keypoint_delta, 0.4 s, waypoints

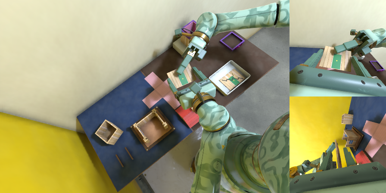R 34 537 294, -58 19 -80, -14 94 32, 36. L 45 534 273, -36 33 88, 93 0 38, 90. Base. Camera 712, -16 92 35, 98 17 0

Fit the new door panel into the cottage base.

R499501501496532511506465487 L500500500491500496509500504 B500500500
